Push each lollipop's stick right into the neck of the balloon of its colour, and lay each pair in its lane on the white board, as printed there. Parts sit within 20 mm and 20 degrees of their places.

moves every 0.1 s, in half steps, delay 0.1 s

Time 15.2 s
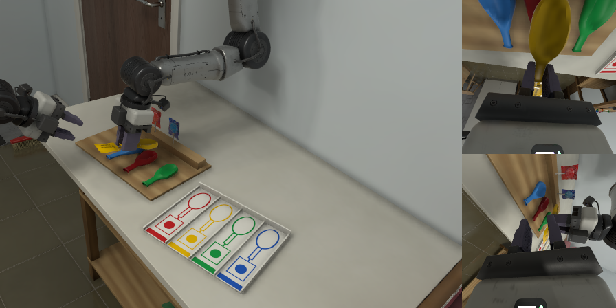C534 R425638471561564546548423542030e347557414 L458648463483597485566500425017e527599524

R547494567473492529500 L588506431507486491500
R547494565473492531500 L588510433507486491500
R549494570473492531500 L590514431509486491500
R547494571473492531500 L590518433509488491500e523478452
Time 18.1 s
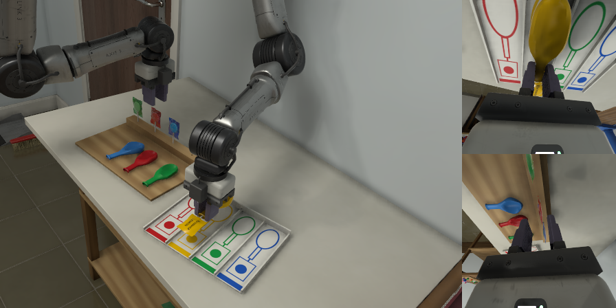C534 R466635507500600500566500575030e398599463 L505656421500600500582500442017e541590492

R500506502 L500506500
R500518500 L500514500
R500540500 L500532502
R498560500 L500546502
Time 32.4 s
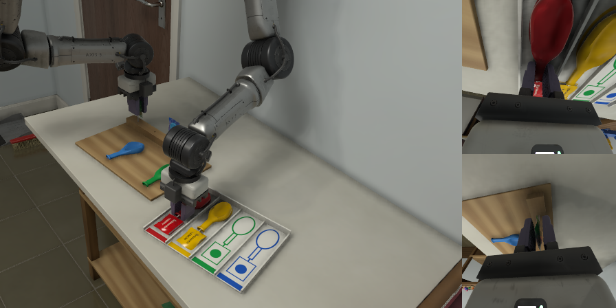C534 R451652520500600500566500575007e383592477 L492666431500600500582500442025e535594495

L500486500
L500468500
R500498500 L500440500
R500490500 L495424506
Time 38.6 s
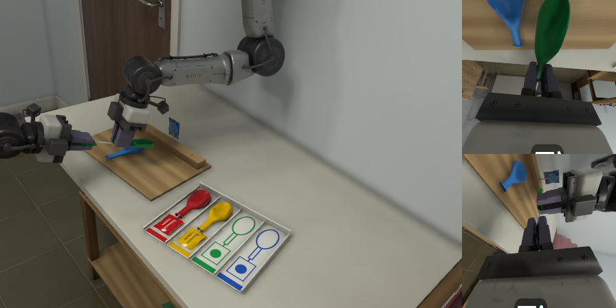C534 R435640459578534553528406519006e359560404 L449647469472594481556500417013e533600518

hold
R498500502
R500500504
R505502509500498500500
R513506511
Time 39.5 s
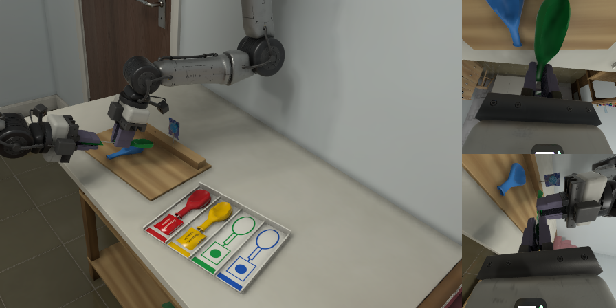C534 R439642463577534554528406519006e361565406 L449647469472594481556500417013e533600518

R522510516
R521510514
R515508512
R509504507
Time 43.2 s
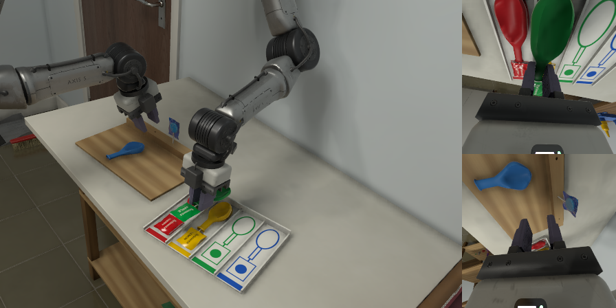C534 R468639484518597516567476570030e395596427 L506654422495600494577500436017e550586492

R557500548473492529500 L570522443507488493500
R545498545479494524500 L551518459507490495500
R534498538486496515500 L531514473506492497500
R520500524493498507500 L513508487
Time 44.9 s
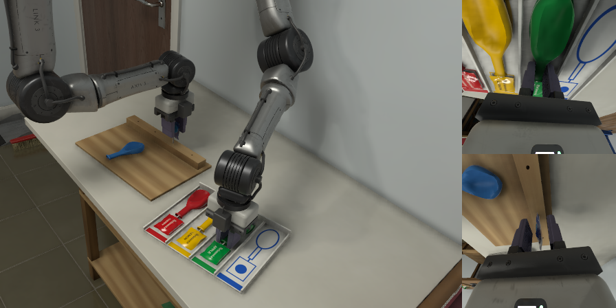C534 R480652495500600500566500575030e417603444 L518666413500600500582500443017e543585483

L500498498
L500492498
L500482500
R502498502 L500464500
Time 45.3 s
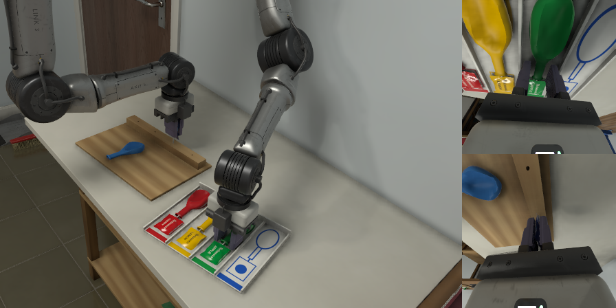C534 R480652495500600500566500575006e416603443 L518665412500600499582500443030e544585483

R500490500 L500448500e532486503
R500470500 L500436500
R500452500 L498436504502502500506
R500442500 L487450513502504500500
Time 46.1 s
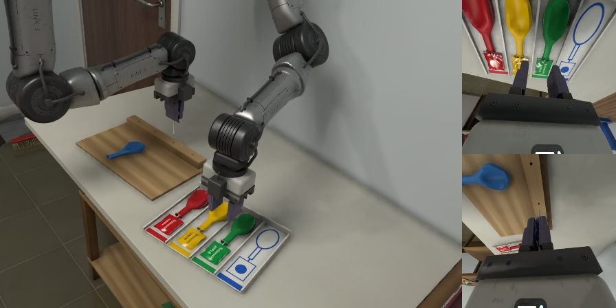C534 R479639494503600503566496575006e413602441 L512648418500600500580500440036e551584488

R443502468523506474500 L417502564500506500500
R430502460525506471500 L419502566500506500500
R423502454527508471500e375440412 L418500568500506500500
R419500451527508471500 L416500567502506500500
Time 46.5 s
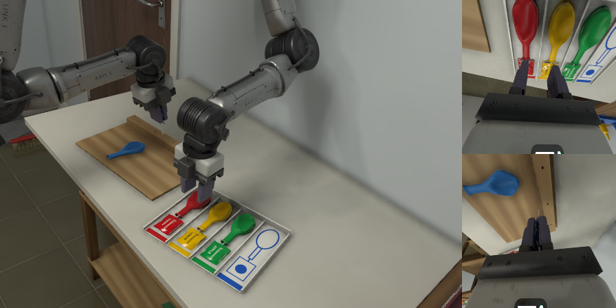C534 R467639488522596518566472569006e390594426 L495648432500600500577499436036e547589494

R419500451527506469500 L417500566500506500500
R419498451527506469500 L416500567500506500500
R419500451527508469500 L416502569500506500500e462520518
R421498449527508469500 L416500567502506500500
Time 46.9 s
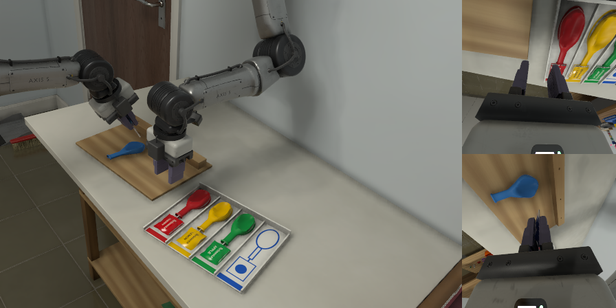C534 R450639477542584534561446558006e367574412 L478648446500600499574499433036e539594499

R421498449527508469500 L419500566502506500500
R419496451527508469500 L418500568500506500500
R419496453527506469500 L418500570500506500500
R426496456527506469500 L422504572500506502500
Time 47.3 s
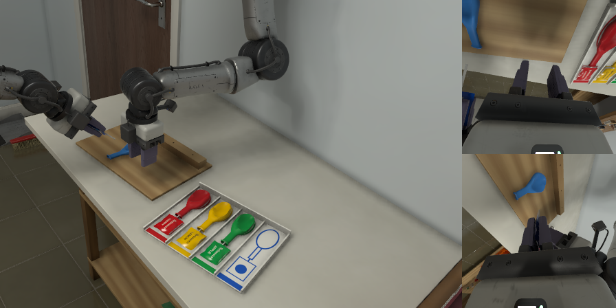C534 R433638467561565545550424543006e353556407 L461648460500600500571499430036e529598503

R438496461527506469500 L428508573500506500500
R457494473527508471500 L436514570500506500500
R472494481523508474500 L445520561500506500500e464508518
R489494491516504482500 L461524544500506500500
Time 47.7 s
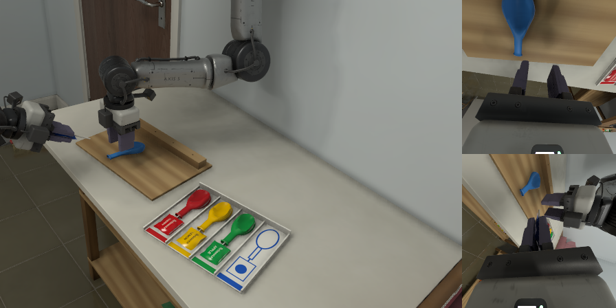C534 R421637460574542552534409525006e349551409 L447650474500600500568500427036e520601509

R498496496509502489500 L477524528500506500500
L489518513
L495512506
hold
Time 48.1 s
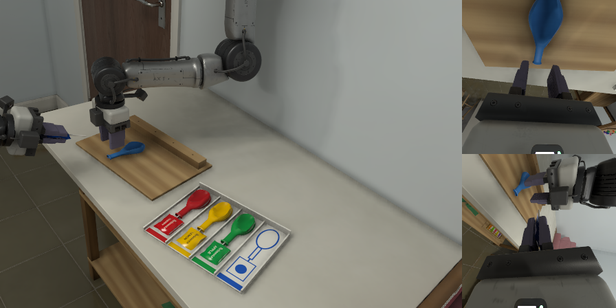C534 R420637459578534553528406519006e349552409 L442654479500600499566499425036e518601510

hold
hold
L502504500
L502512502502498500500
L502528504
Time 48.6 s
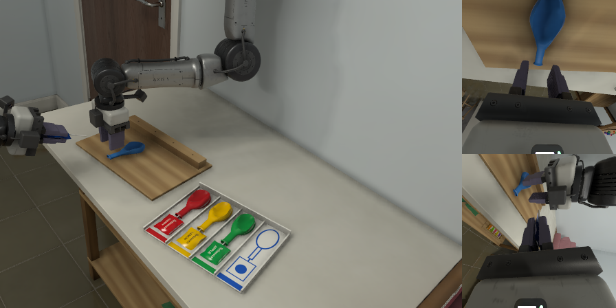C534 R420637459578534553528406519006e349552409 L442655479500600500566500425036e517601510

L502540504500498500500
L502544502
L502538502500498500464
L500522500
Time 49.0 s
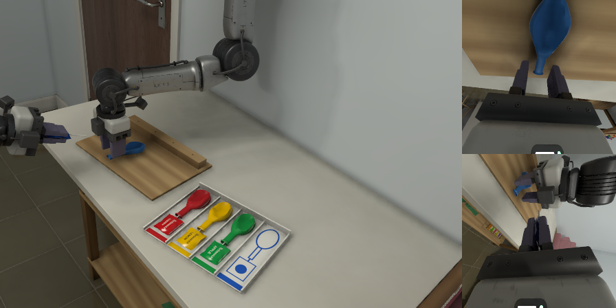C534 R420637459578534553528406519006e349552409 L442663480500600500567500426036e516601512

L500508500
L500502500
hold
hold
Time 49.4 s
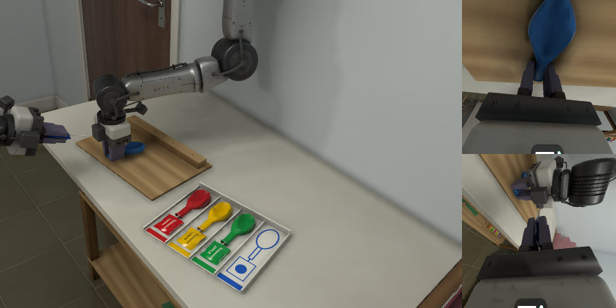C534 R420637459578534553528406519006e349552409 L442665480500600500567500426017e516601512

hold
hold
L500498500
L500492500
L500482500
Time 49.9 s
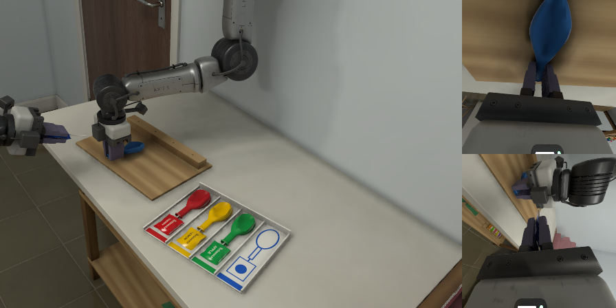C534 R420637459578534553528406519006e349552409 L442664480500600500567500426015e516601512

L500466498498502500500
L500452496498502504500
L501444492493504509500
L503442486488506515500e535496492
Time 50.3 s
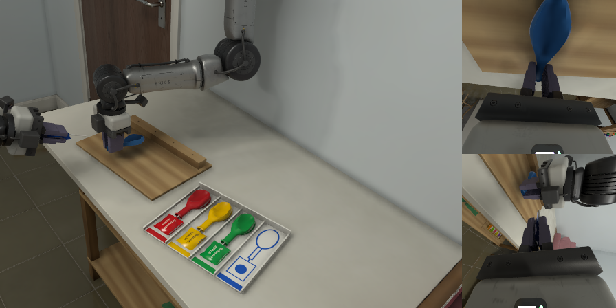C534 R420637459578534553528406519006e349552409 L442655479497600498566500425015e519601512

L504454482486510519500
R504502500 L504468480484512520500
R511506507 L502482482482512522500
R520510516 L501490486484510520500
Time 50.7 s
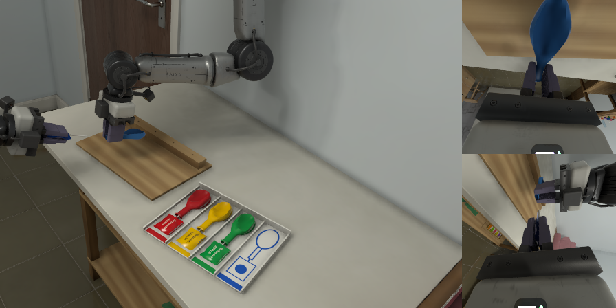C534 R421637459578534553528406519006e349553410 L443648476482598487560501420015e528600511

R532512523 L501496492486508517500
R535514526 L498498496491506513500
R530512521 L498500498493504507500
R519508514
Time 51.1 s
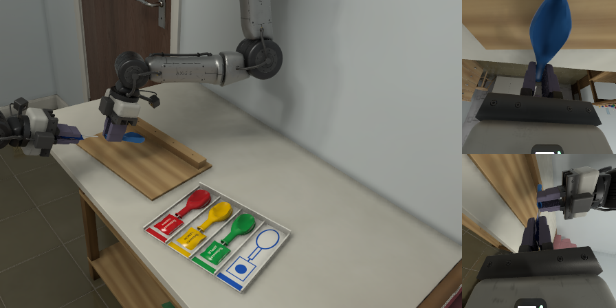C534 R428640464578534553528406519006e351558412 L443647475473594481556500417015e532599512

R508504503 L498502498500500502500
hold
hold
L502500502
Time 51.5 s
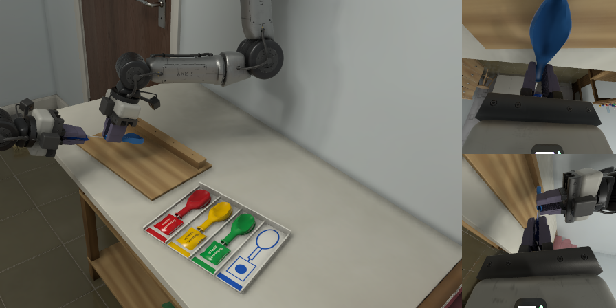C534 R429640465578534553528406519006e352559413 L443647474472594481556500417015e532599512

hold
hold
R500500502
R502502502
R507504507
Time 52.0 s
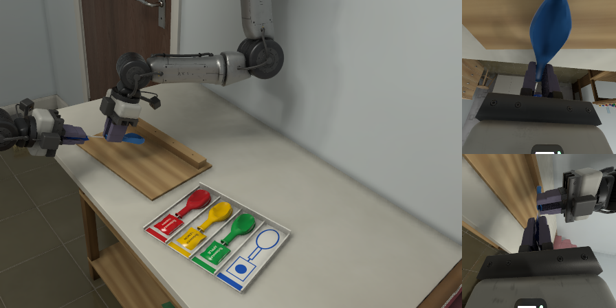C534 R429640465578534553528406519006e352560413 L443647475472594481556500417015e532599512

R513506509
R519508514
R522510516
R524510517
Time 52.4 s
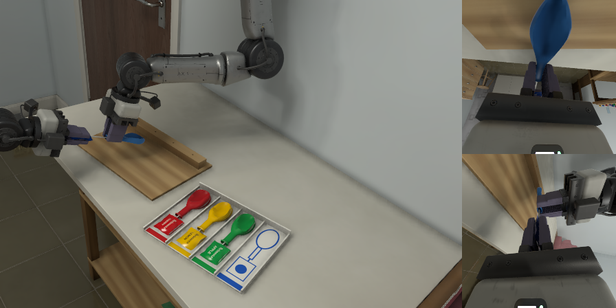C534 R432642467578534553528406519006e353563414 L443647475472594481556500417015e532599512

R524510517
R523510514
R519510514
R513506509
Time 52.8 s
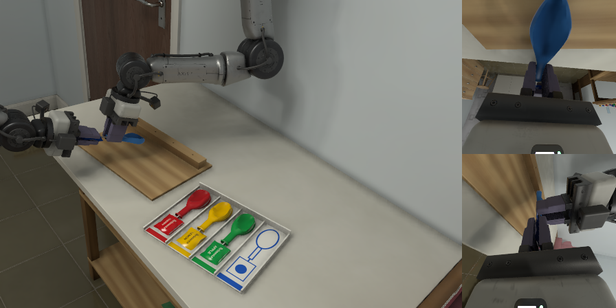C534 R436644470578534553528406519006e356567416 L443647475472594481556500417015e532599512

R508504505
R504502502
R502500502
R498498500
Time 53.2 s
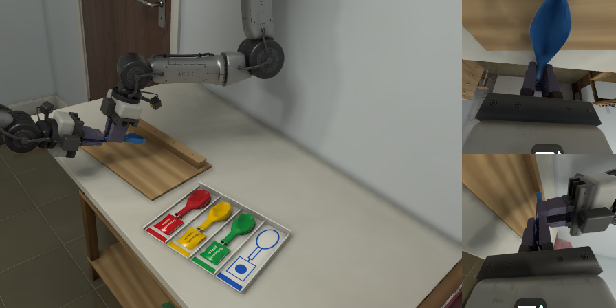C534 R437645471578534553528406519006e356568416 L443648475472594481556500417015e533599513

R496496498
R496498498
hold
L500500500
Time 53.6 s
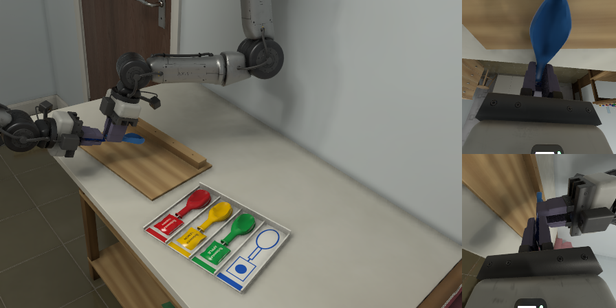C534 R437644470578534553528406519006e356567416 L443647474472594481556500417015e532599512

hold
R500500500500500500513
hold
R500500500
hold
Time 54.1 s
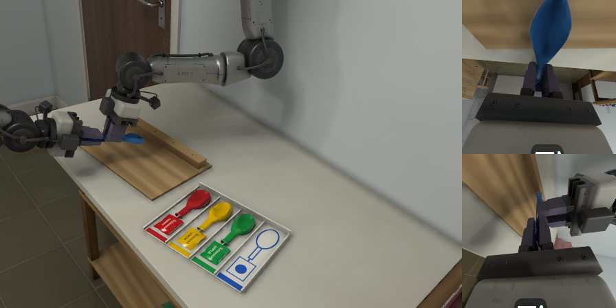C534 R437644470578534553528406519011e356567416 L443647474472594481556500417015e532599512

hold
R494498495e494494503
R485494490
R468486478
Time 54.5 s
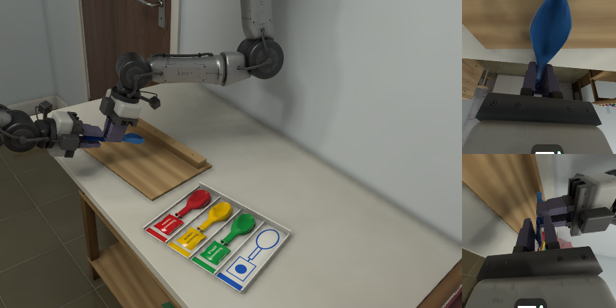C534 R436644470578534553528406519019e355566416 L443647474472594481556500417015e532599512

R457480469500500500511 L500500498
R457482469 L505500494500498498500
R466486476 L513500489502496496500
R483492488 L530500479503494494500
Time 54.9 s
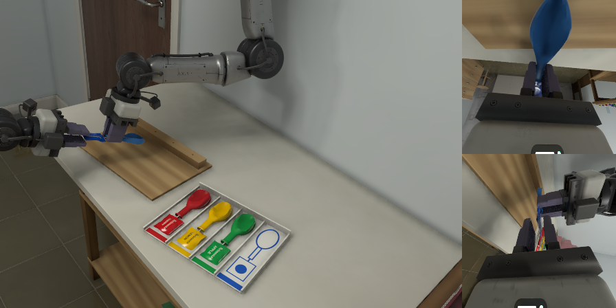C534 R428640464578534553528406519019e351559413 L443647474473594481557500418015e532599512

R494496495500500500540 L548500463505492494500
R502500500500500500540 L566500449505492494500e539484474
R502500500500500500540 L577500438505492492500e546478469
R500500500500500500540 L586500433505492492500e548476469
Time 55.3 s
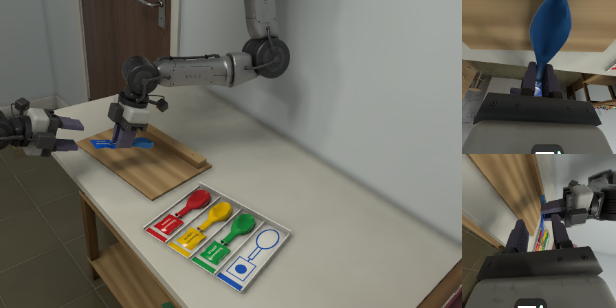C534 R427640464578534553528406519052e351558413 L454647466477596483561500421015e539596507

R500500500500500500537 L588502431507490493500e547476471
L588502431505490494500e545474471
L586500431505492494500
L588502431505492492500
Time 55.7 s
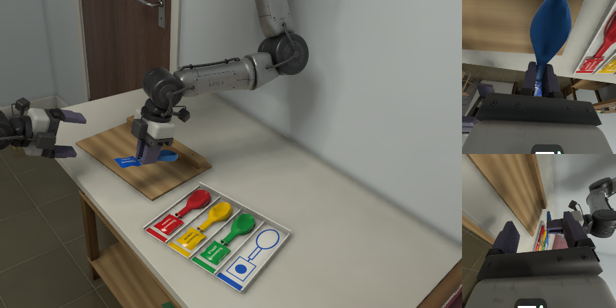C534 R427640463578534553528406519088e351558413 L472648451483597485566500425015e549591501

L588506431507490493500
L588510429507490495500
L588514429505490494500
L588516431505492492500
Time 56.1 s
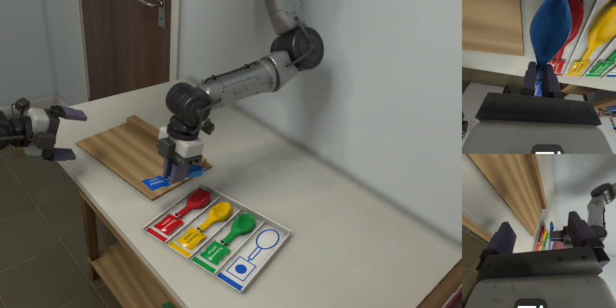C534 R427640463578534553528406519094e351558413 L490649437488599489571501430015e554586496

L586516431507492493500
L586516431507490495500
L588518431507490495500e506474458
L588518433505492494500
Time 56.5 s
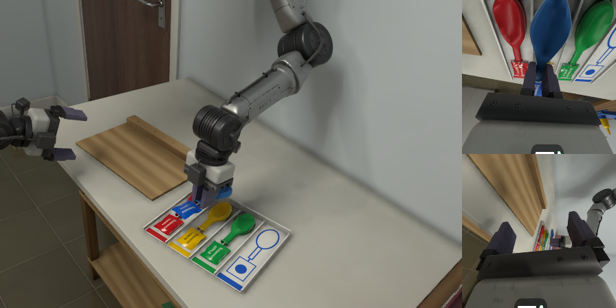C534 R427640463578534553528406519094e351558413 L508653422493599493576500435015e556581488

L586518431505492494500
L579518436507490495500
L570516443507490495500
L553514459505492494500
